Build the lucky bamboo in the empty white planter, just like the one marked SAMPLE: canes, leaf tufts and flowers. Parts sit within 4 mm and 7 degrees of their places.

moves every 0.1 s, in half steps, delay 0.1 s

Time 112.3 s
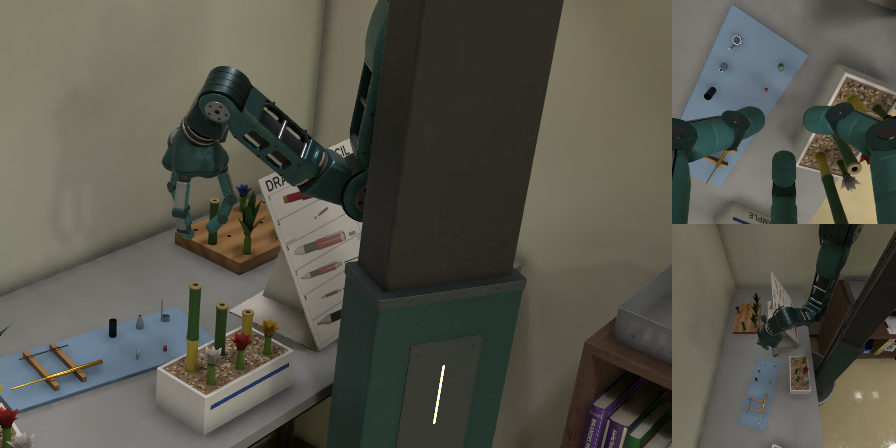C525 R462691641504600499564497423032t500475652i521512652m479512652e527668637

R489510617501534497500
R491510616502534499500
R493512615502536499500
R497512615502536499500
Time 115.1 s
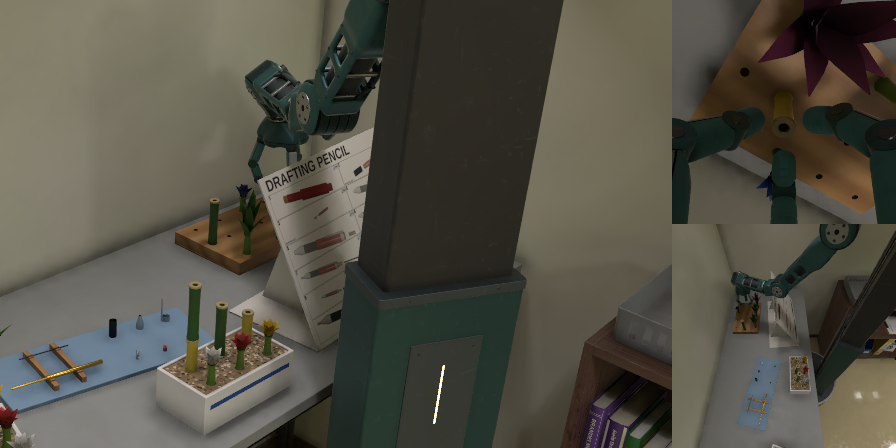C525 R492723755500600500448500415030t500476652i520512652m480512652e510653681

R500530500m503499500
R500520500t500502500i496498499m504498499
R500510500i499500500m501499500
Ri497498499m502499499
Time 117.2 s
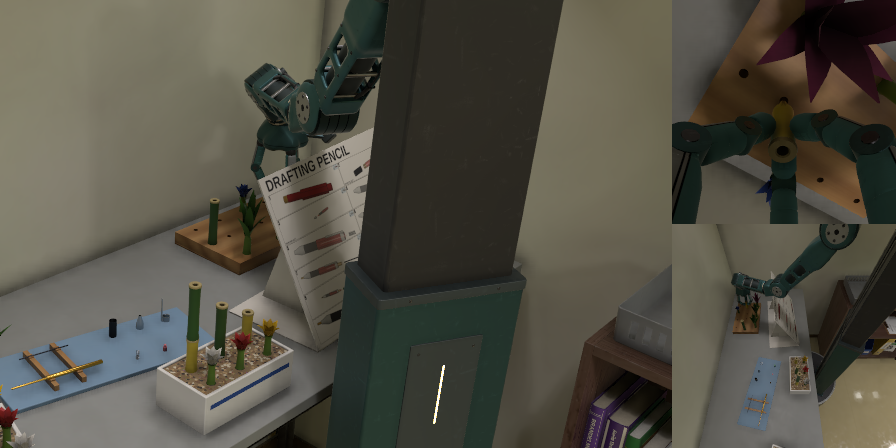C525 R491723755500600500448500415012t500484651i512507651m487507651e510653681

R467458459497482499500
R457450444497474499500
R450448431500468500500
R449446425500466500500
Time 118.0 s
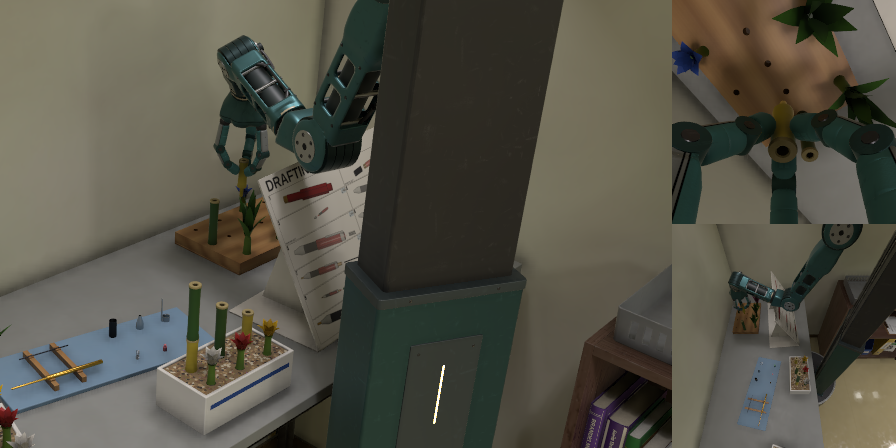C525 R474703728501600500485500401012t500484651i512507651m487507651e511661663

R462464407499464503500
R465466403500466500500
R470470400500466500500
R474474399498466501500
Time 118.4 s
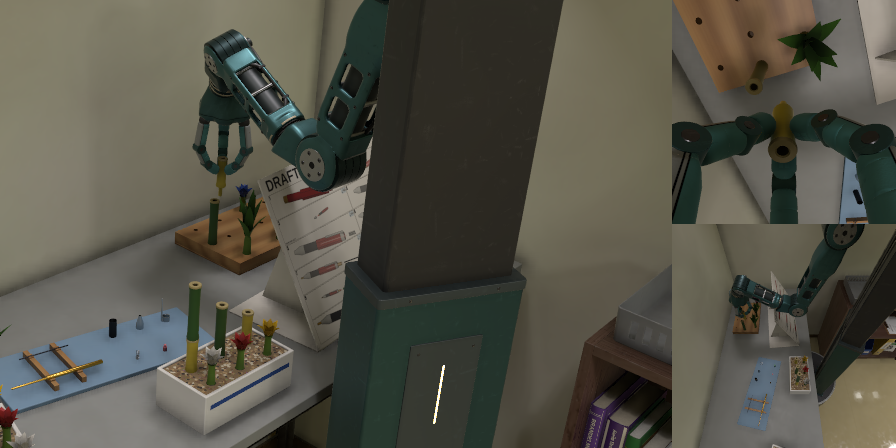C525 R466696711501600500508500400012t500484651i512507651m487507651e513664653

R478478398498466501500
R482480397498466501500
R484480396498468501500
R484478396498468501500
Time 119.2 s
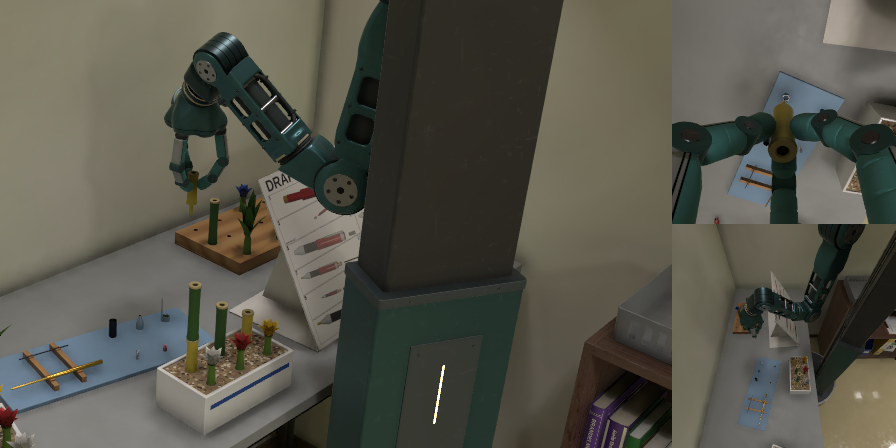C525 R457685666500600501556501417012t500484651i512507651m487507651e519667640

R486480444497482499500
R489486463498488501500
R495494482498494501500
hold
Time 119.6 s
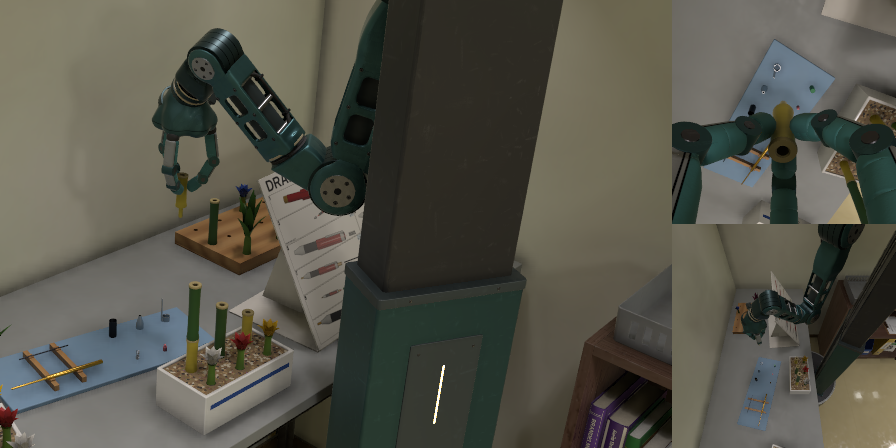C525 R455681655500600500565500424012t500484651i512507651m487507651e517666639

hold
R500500500
hold
B492500500
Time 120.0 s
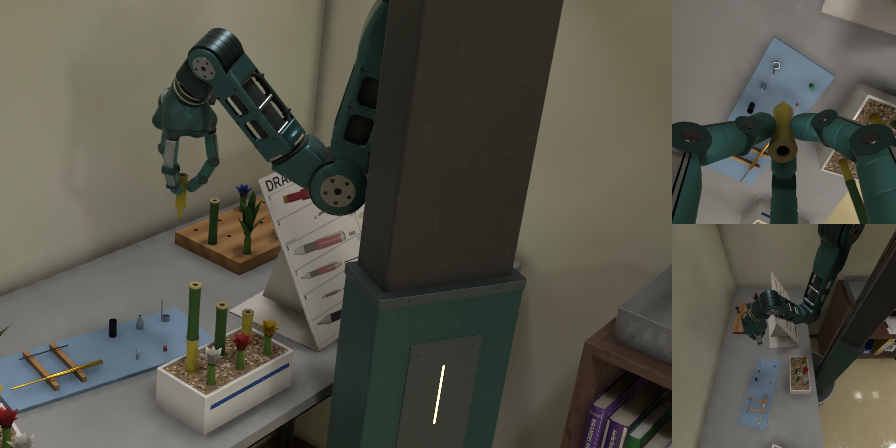C525 R455681654500600500566500425012t500484651i512507651m487507651e516666638

B479500500
B463500500
B451500499
B443500499
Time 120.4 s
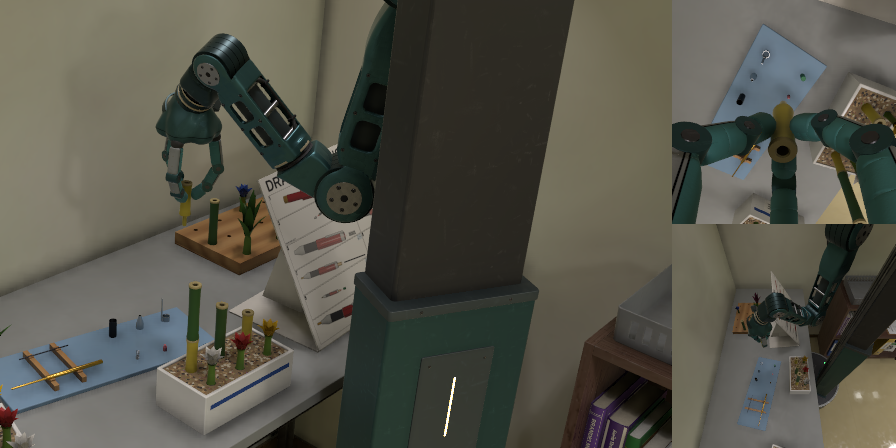C525 R457681649500600499566499425012t500484651i512507651m487507651e520666631

B440500499
B441500500
B448500500
B458500500
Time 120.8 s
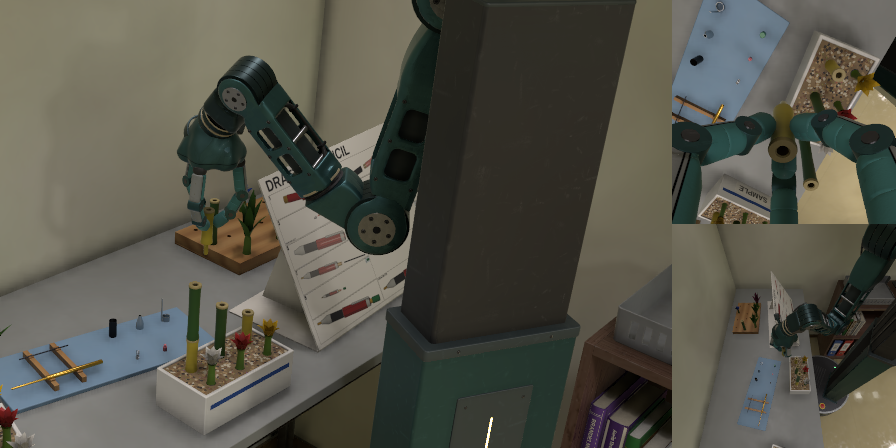C525 R468681624500600500566500424012t500484651i512507651m487507651e530666609

B472500500
B487500500
hold
hold
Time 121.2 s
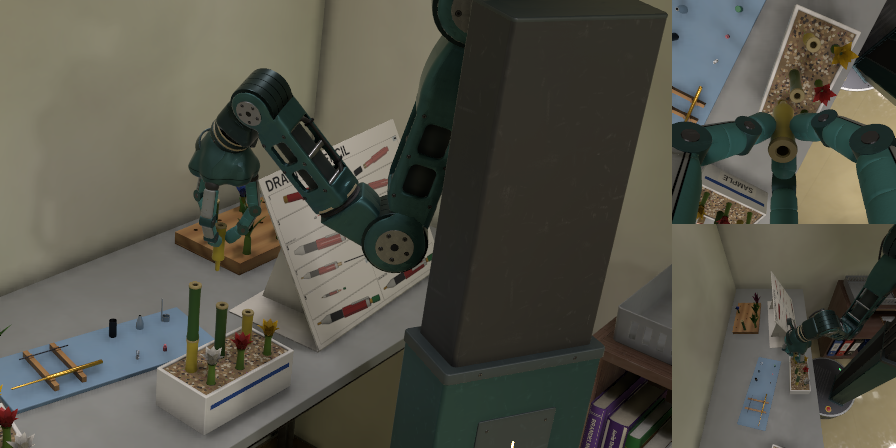C525 R474681612499600500566501424012t500484651i512507651m487507651e535666597

hold
hold
hold
R510500484
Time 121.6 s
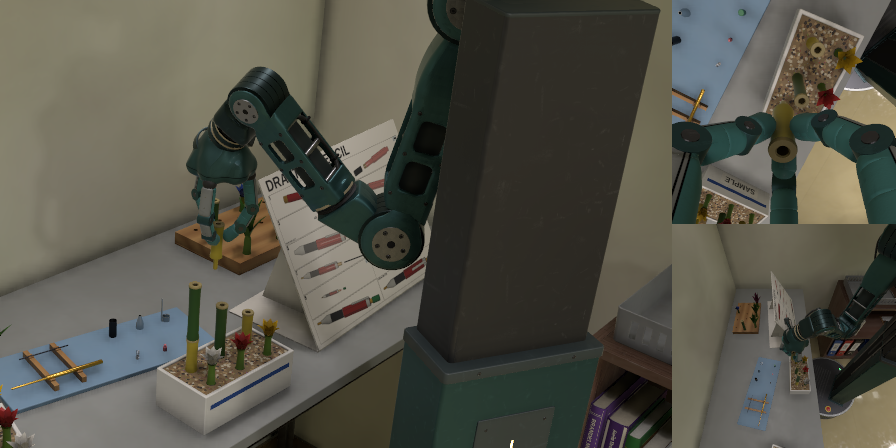C525 R473681614500600500566500424012t500484651i512507651m487507651e535666598

R514504475500498500500
R516512471500494500500
R516518471500494500500
R513520477500496500500
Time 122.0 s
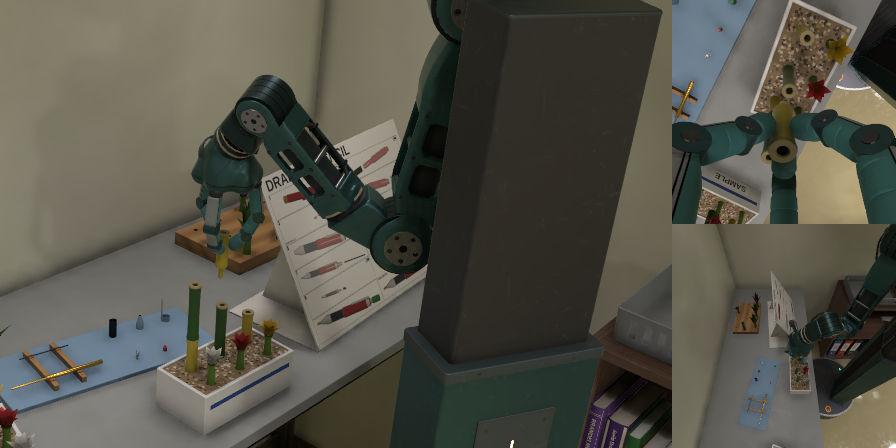C525 R476683609500600500567500426012t500484651i512507651m487507651e538667597

R506518486
R502512495500498500500
hold
hold
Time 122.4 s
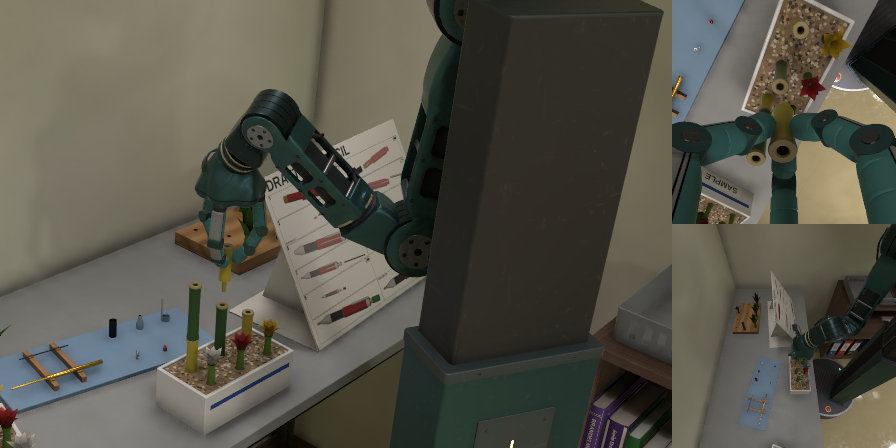C525 R477686606500600500569500427012t500484651i512507651m487507651e542667596

hold
hold
hold
R499508503
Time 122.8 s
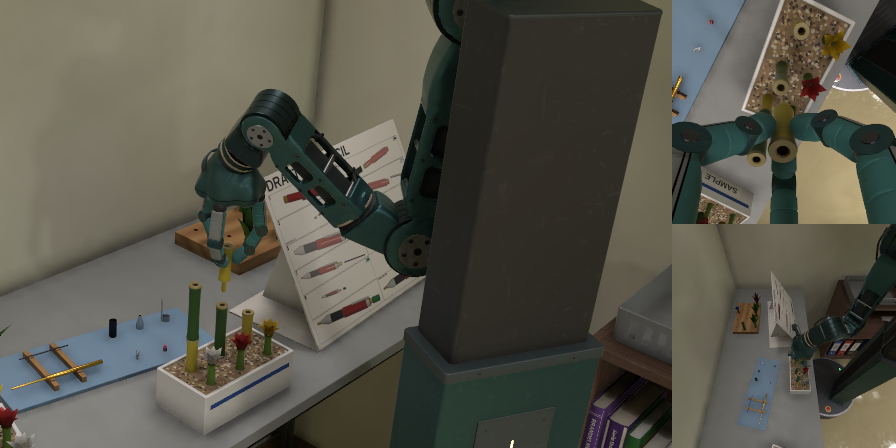C525 R477686606500600500569500427012t500484651i512507651m487507651e543667596

R499518507
R499526507
R501526506
R502520504
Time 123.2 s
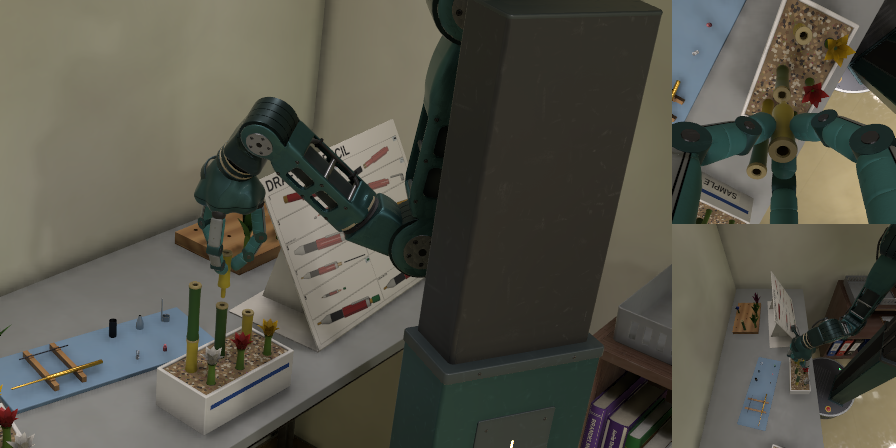C525 R477690607500600500569500427012t500484651i512507651m487507651e544668596

R500514500
R500512500
R500510500i490493495m509496496
hold
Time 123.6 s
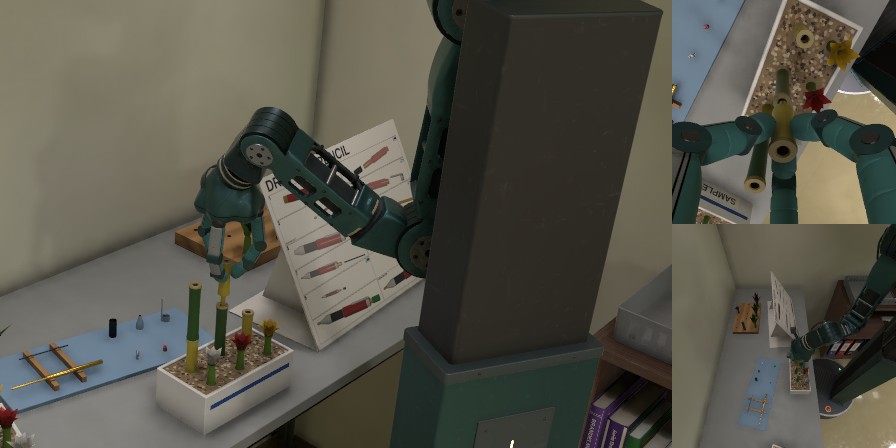C525 R477693608500600500569500427012t500484651i512507651m487507651e547668597

R500502500
hold
hold
R500504500
R500510500
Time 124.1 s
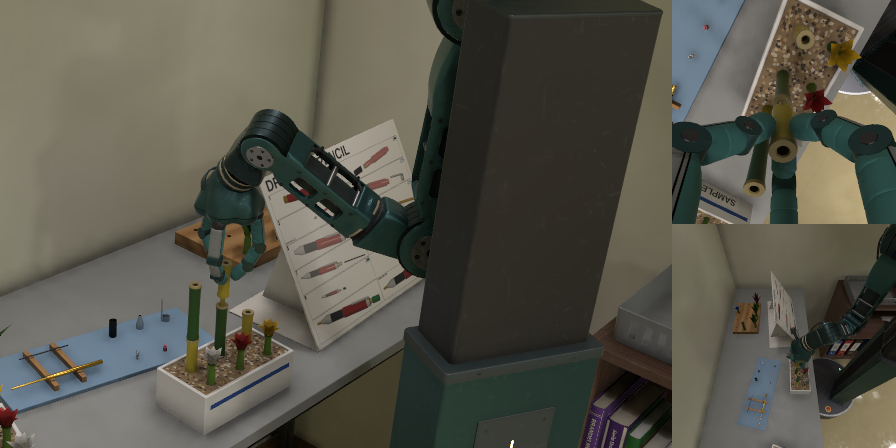C525 R477693608500600500569500427012t500484652i512507652m487507651e547668597

R500514500
R500514500
R500512500
R500510500t500505498i493495496m507497497
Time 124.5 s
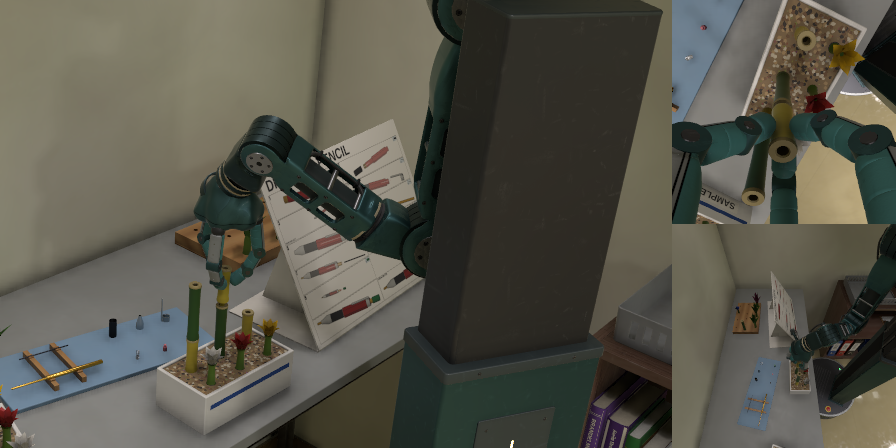C525 R477696608500600500569500427012t500484652i512507652m487507651e548668597

Rt500502499i498498499m502499499
Rt500499500i501500500m499500500
Rt500499500i501501500m499501500
Rt500499500i501501500m499501500
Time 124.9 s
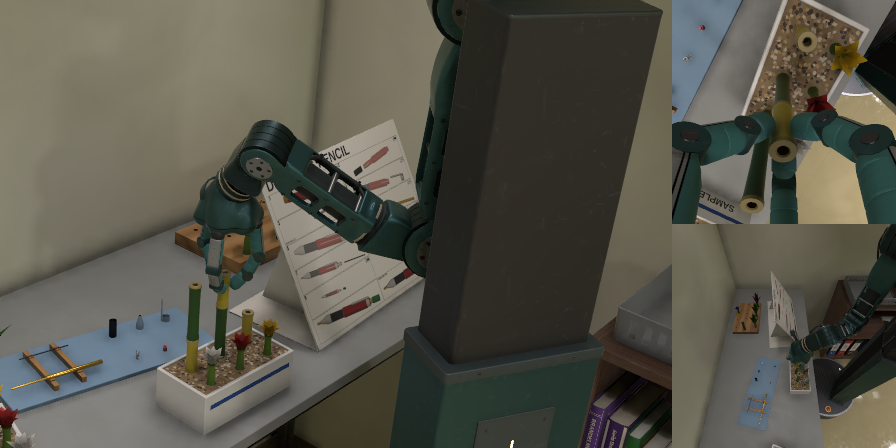C525 R477697608500600500569500427014t500483652i513507652m486508652e549668597

hold
hold
hold
hold
R500494500t500495500i505503500m496502500
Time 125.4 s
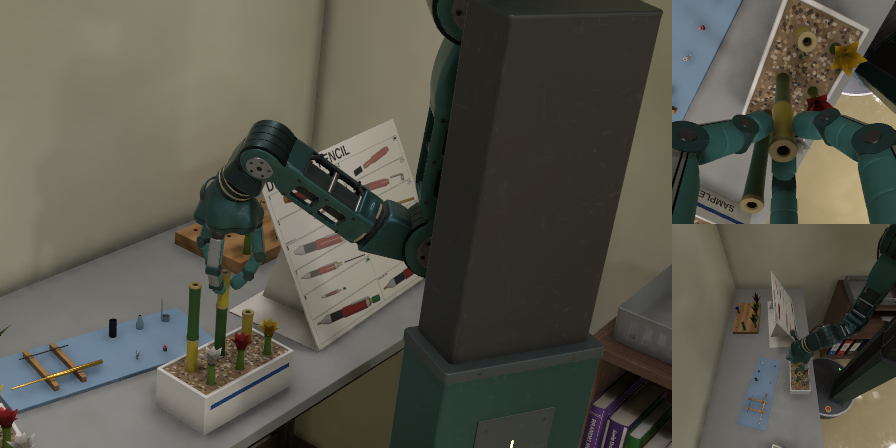C525 R477697608500600500569500427017t500482652i514508652m485508652e549668597

R500486500t500493500i507504500m495503500
R500476500t500495500m495503500
R499470503
R495470516500504500500t500494501i506503501m493504501
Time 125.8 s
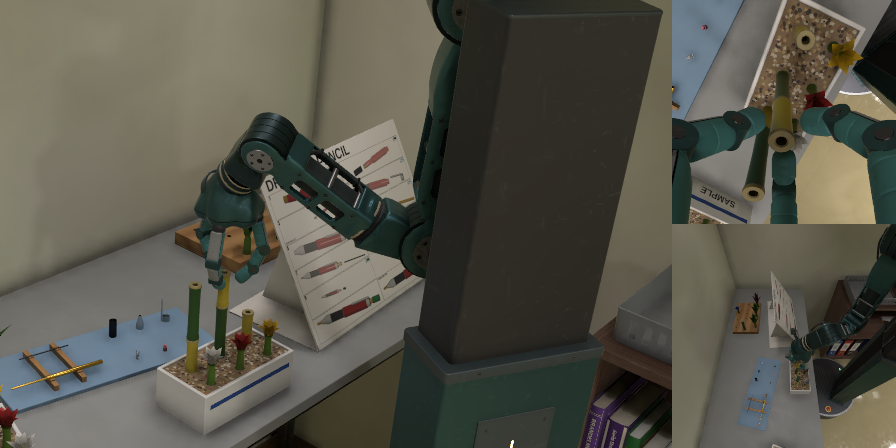C525 R477694608500600500569500427029t500476652i520511652m481511652e548668597

R491476534501508497500t500489501i510506501m489506501
R484478560501514497500t500487500i512507500m488507500
R478478582499520498500m491505500
R472480596499526498500t500495500
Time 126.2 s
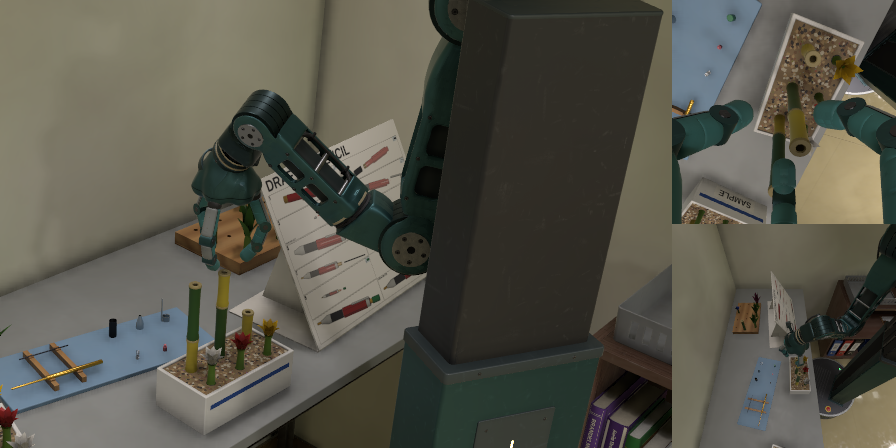C525 R475688617501600500563500422053t500465653i530517653m470517652e542667597

R469482604501528497500
R468482607501530497500
R471484608501532497500
R475488611502534499500
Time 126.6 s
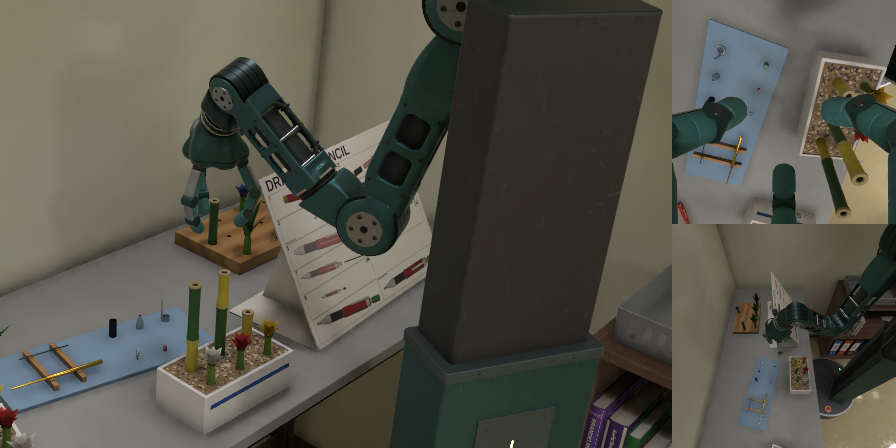C525 R469684639502600498546498411060t500462653i533519652m467519652e528665604

R481492610502534499500
R488496610500536500500
R497502610500536500500
R509508611502534499500
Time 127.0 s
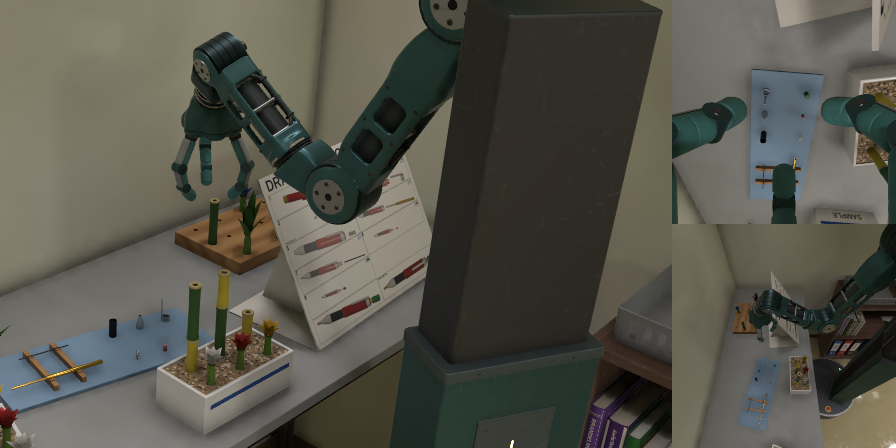C525 R466683662503600497521496402060t500462653i533519652m467519652e517659615

R517514609503532501500
R526520606503530501500
R532524603504526503500
R536526603504524503500
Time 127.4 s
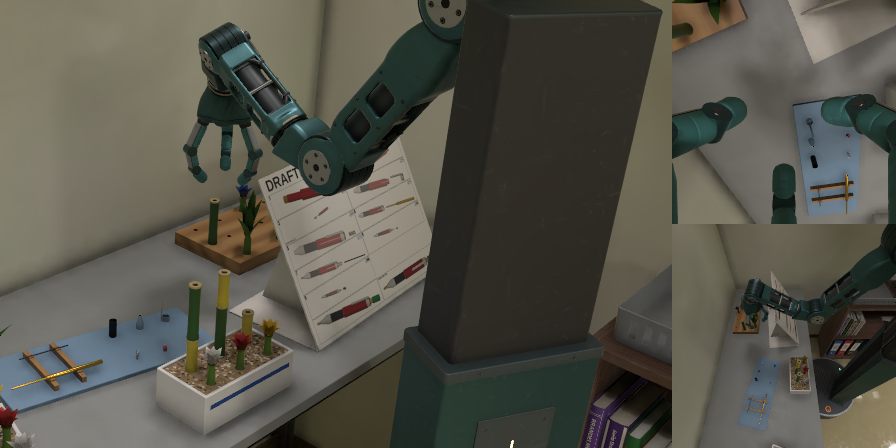C525 R470687685502600497498497400060t500462653i533519652m467519652e514654627

R539528599504522503500
R538528589505518502500
R534528577505514502500
R523522556505510502500
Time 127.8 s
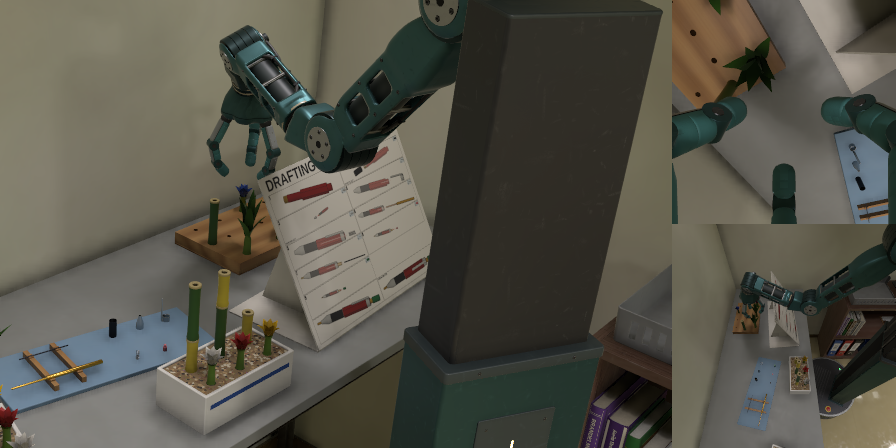C525 R477692703501600498485498401060t500462653i533519652m467519652e515649637

R514516535503506501500
R506510515
R502504504
hold
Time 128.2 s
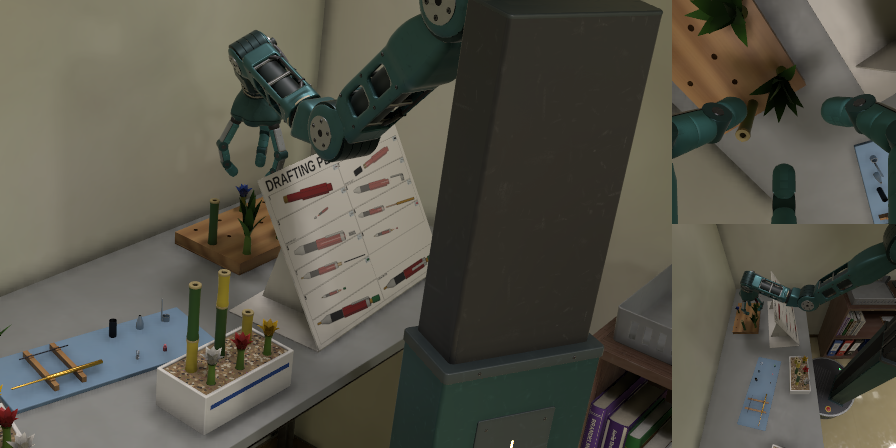C525 R481696711500600500480500402060t500462653i533519652m467519652e516647642

hold
R500504500
R500514500e499516498
R500526500e500530500
R500526500e500532500
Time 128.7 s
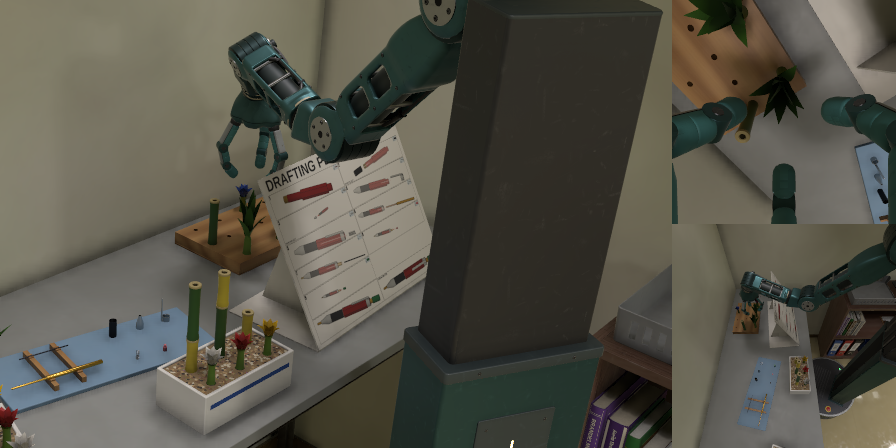C525 R481697711500600500480500402060t500462653i533519652m467519652e516648641

R500514500
hold
hold
hold
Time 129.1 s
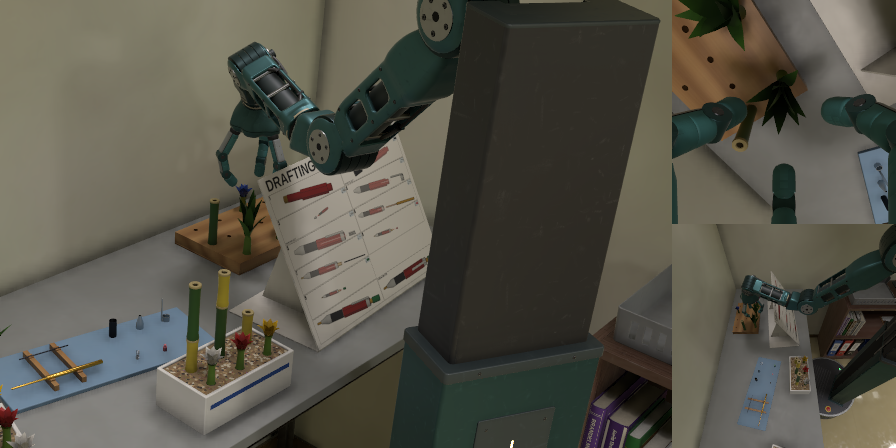C525 R481700711500600500480500402060t500462653i533519652m467519652e516652641

hold
R498522501
R496542502
R496558502
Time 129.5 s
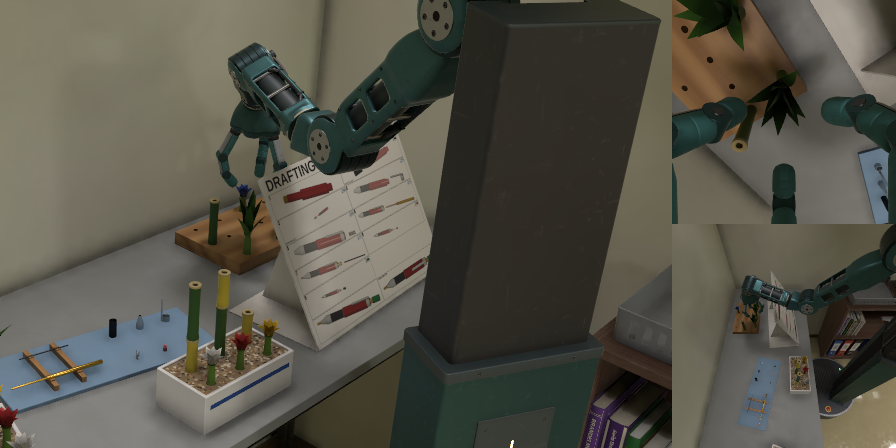C525 R481702711500600500480500402060t500462653i533519652m467519652e516652641

R497566504
R498570501
R498570501t500503500i498499500m502499500
R500568500t500509500i493496500m507496500
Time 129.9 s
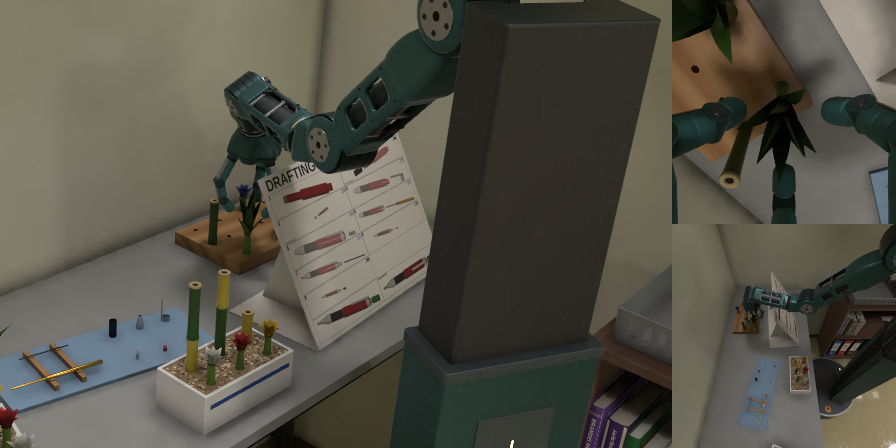C525 R480714712500600500480500402060t500462653i533519652m467519652e516652642

R500562500t500513500i490494500m510494500
R500546500t500513500i490494500m510494500
R498530501t500512500i490494500m511494500
R500514500t500506500i491495500m509495500
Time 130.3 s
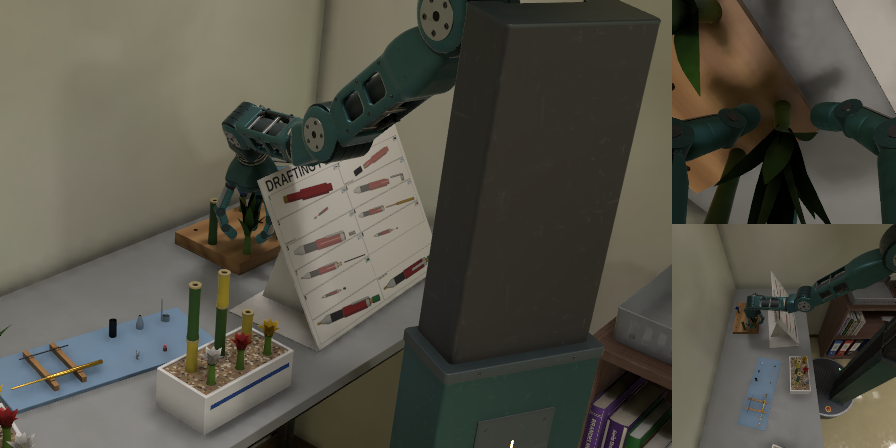C525 R480728712500600500480500402038t500474653i525514652m476514653e514648645

Rt500505500i496497500m505497500
Rt500502499m501499499
Rt500506498i495497498m505497498
Rt500503500i498499500m502499500
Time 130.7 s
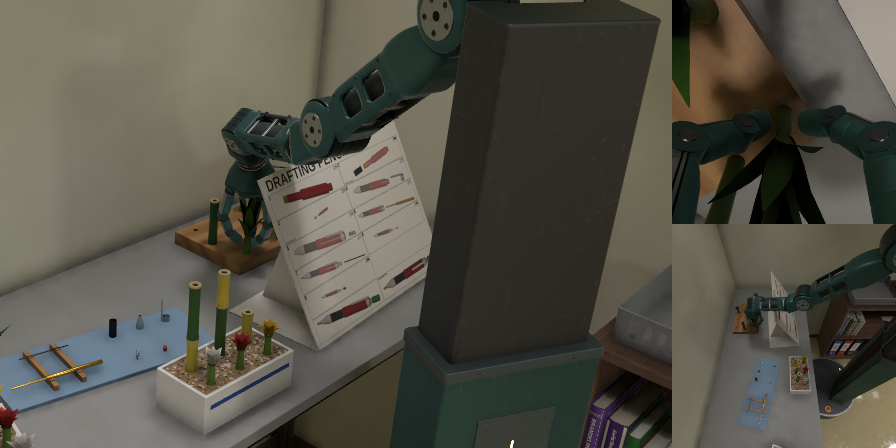C525 R480730712500600500480500402022t500481653i517510653m483510653e513647645

Rt500504500i496498500m503498500
Rt500503501i497498501m503498501
Rt500504500i496498500
Rt500504500i496497500m504498500
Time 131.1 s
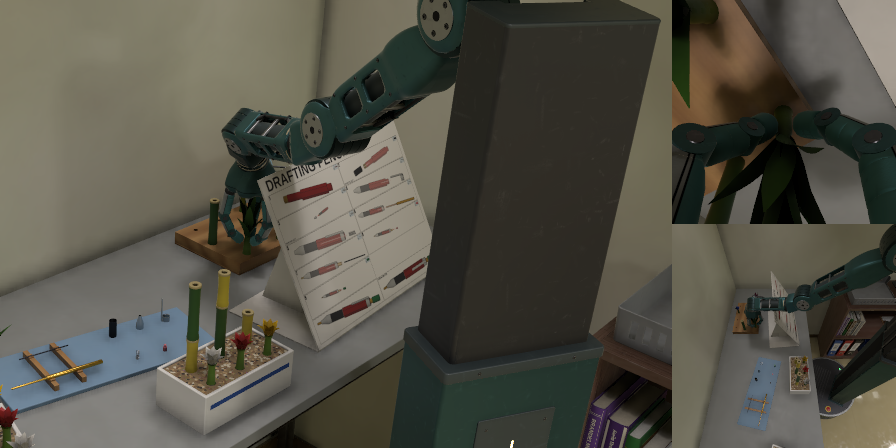C525 R480730712500600500480500402014t500486652i514508652m486508652e513647645

Rt500501500i495497500m505497500
Ri499499499m502499499
Rt500504498i495497497m506497497
R500502500t500508496i491495494m509495494
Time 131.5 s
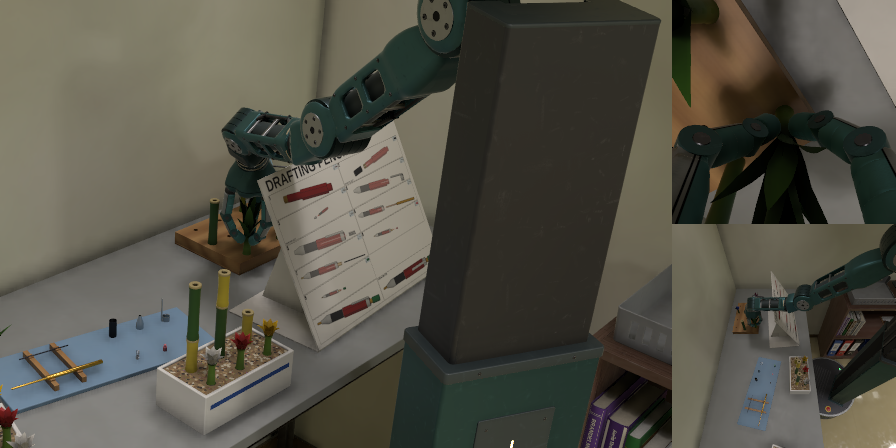C525 R480730712500600500480500402009t500488653i511506653m488507654e513647645

Rt500510495i489494493m511493493
Rt500509496
Rt500508496i490494494m510494494
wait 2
R500496500
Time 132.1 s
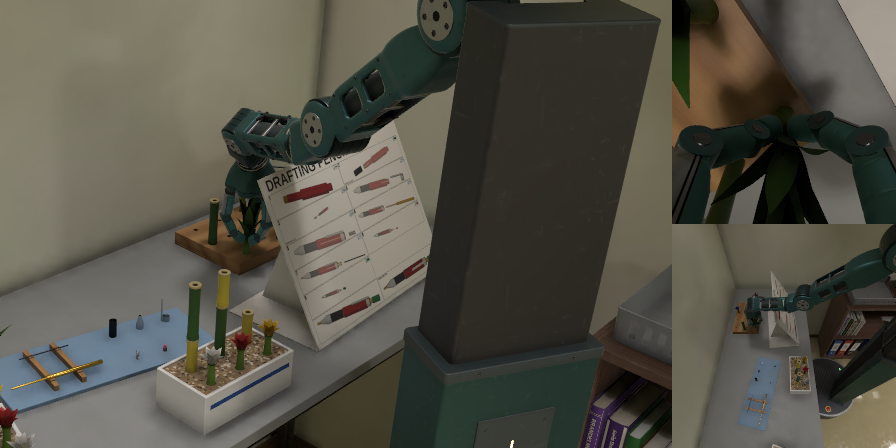C525 R480730712500600500480500402006t500489652i510506652m489506652e513647645

R500482500e502484499
R500466500e502466499
R500454500e502458499
R501460497e502460499
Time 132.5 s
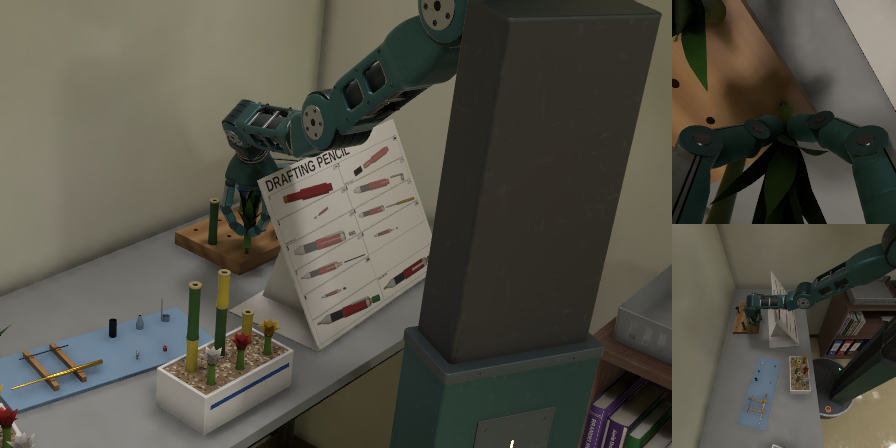C525 R480725712500600500480500402006t500489652i510506652m489506652e513644645

R502472499e499464503
R500486500e499480503
hold
hold
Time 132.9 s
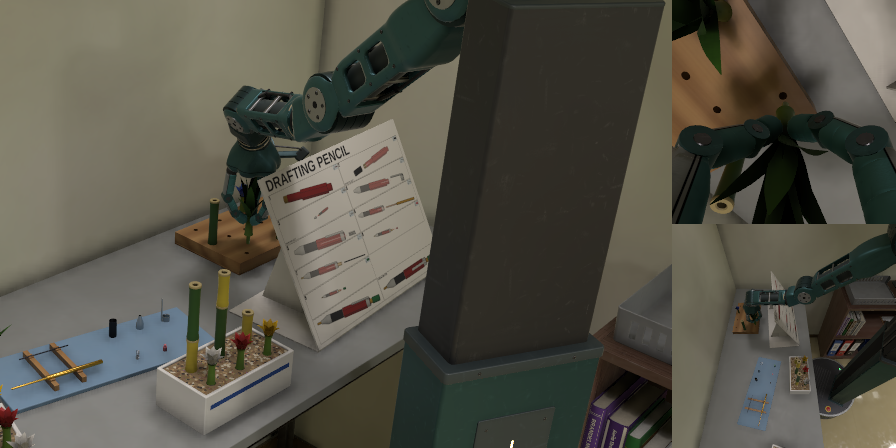C525 R480720712500600500480500402006t500489652i510506652m489506652e513637645

hold
R500500500
R500498496
R495490482497496499500
R489484463495490498500
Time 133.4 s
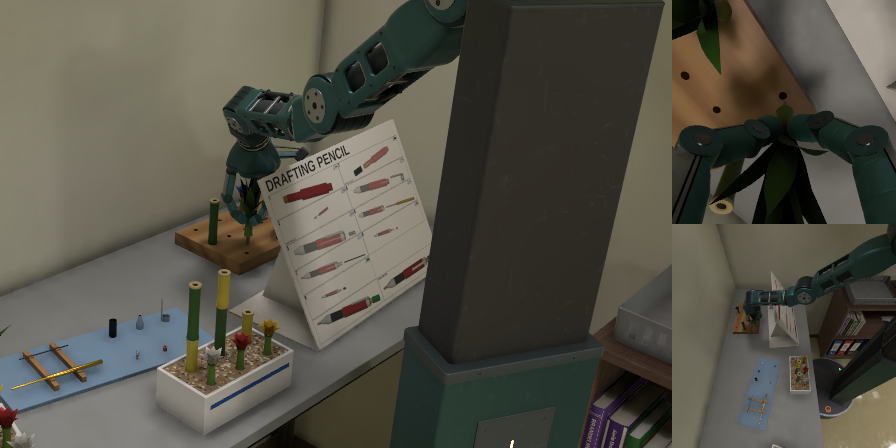C525 R480720712500600500480500402006t500489652i510506652m489506652e513638645

R480480440496482497500
R474478421496476497500
R469474408496472497500
R466470405497470499500
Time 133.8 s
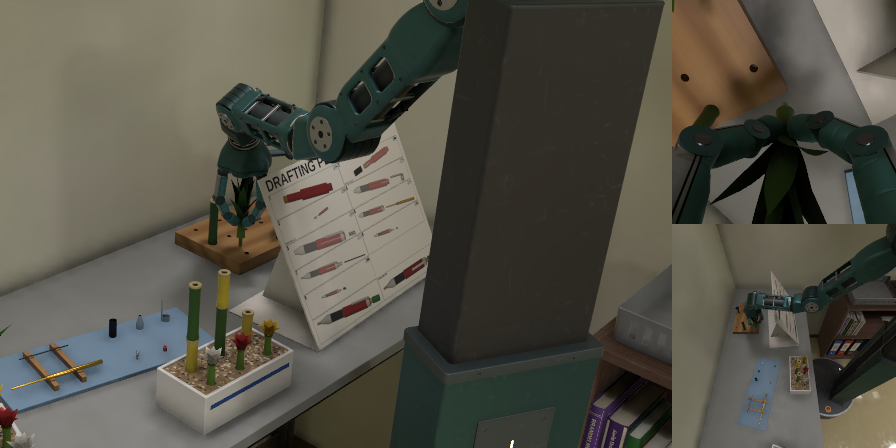C525 R476716700502600498492498400006t500489652i510506652m489506652e517646635

R465470403497468499500
R467468402497466499500
R471466402498464501500
R478466403498464501500
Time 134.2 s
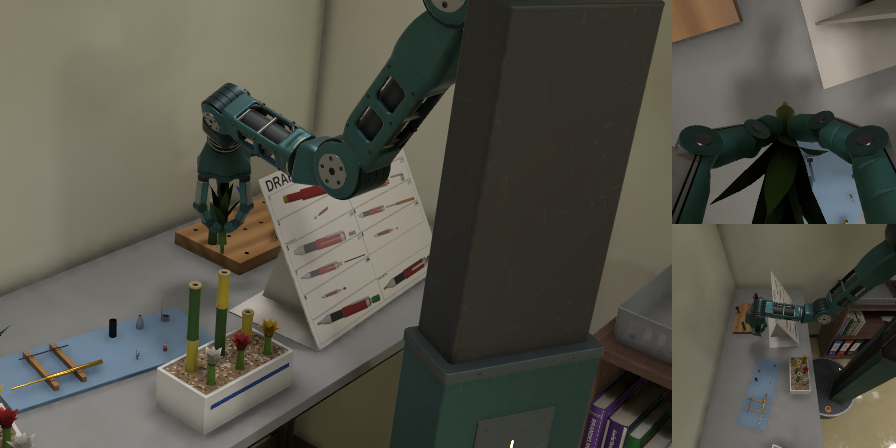C525 R469710680503600497515497401006t500489652i510506652m489506652e520654621

R489466402499464503500
R500464401499464503500
R513466400499466503500
R526470403501468502500i491494495m510493494
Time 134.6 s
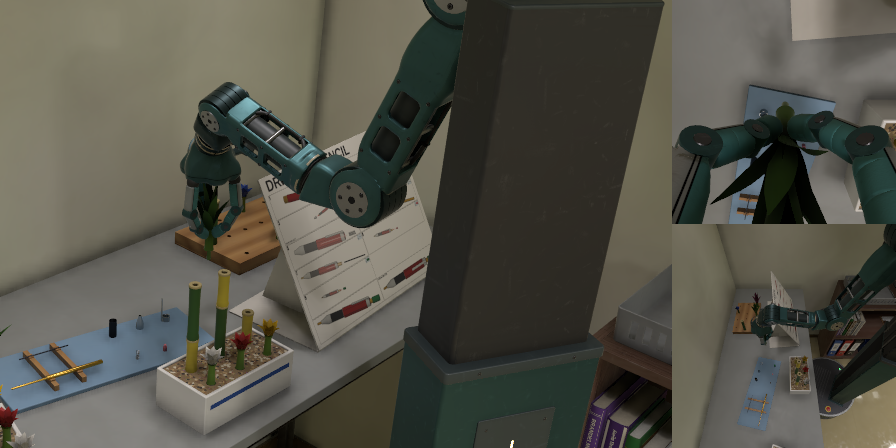C525 R466702659503600498540498409006t500490652i510506652m489506652e527659610

R538476405501470502500
R545480406499470503500
R552484409499474503500
R554488413499476503500
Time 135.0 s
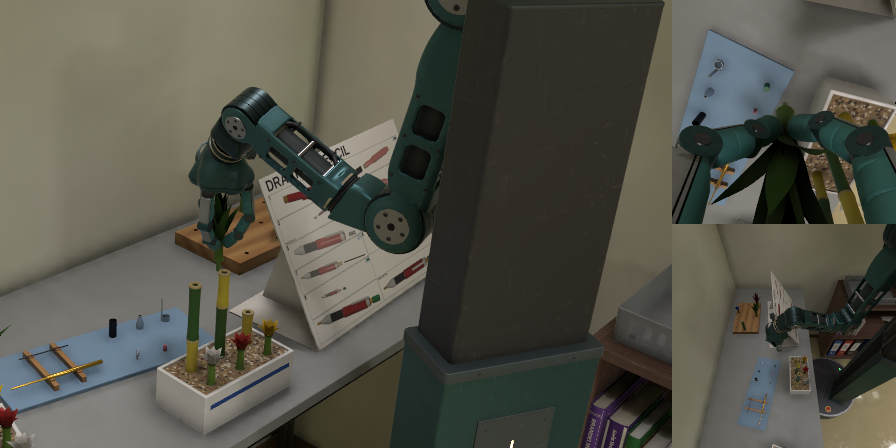C525 R473697638501600500560500420006t500490652i510506652m489506652e540662601

R552492423498480501500
R546498437497484499500
R531504456499490498500
R518506475500494500500
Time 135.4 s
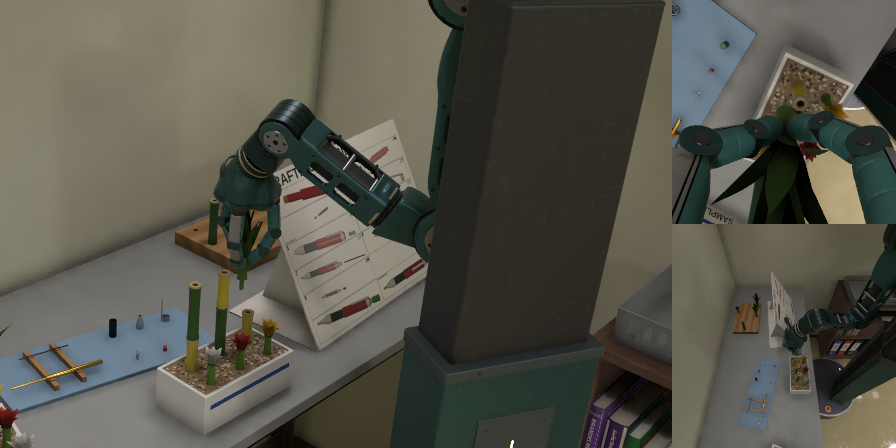C525 R484695622500600500572500430006t500490652i510506652m489506652e556663595

R508504489
hold
R500500500i491493495m510493494
Ri491493495m510493494
